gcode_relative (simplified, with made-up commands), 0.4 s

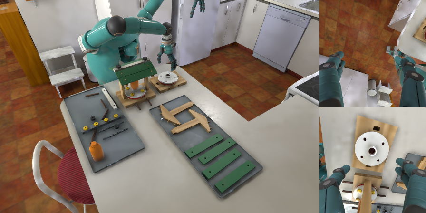R 416 57 156, 3 0 -100, 100 -8 3, 107, tips 0 -62 145, 12 61 147, -12 62 147. L 336 519 340, 0 0 -100, 0 -100 0, 126, tips 0 75 145, 12 -74 147, -12 -74 147. Base. Camera 1116 -854 874, -46 56 -69, 77 64 0

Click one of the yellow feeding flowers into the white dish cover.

T1 G91 G1 X-1.0 Y-44.9 Z96.8 A-0.3 B0.0 C-2.6 S81.6
T1 M100 (thumb) 0.0 7.4 0.8
T1 M100 (index) 0.0 -14.5 -0.4
T1 M100 (middle) 0.0 -14.5 0.6
